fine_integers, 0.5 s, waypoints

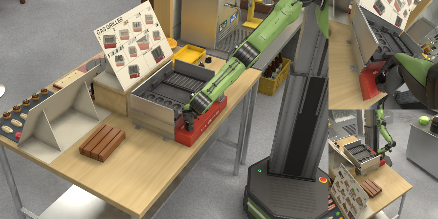R 381 -568 906, -2 0 -100, -93 -38 1, 29, tips 15 24 124, 23 68 125, 7 68 125, -10 43 55. Base. Camera 1734 -398 2008, -78 -16 -60, -20 98 0
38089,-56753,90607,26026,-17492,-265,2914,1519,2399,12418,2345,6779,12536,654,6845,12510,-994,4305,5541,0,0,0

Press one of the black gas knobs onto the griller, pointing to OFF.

38096,-56791,90126,26090,-17532,-180,1405,1778,4890,11623,2236,5505,12158,553,5642,12011,-991,4274,5562,0,0,4
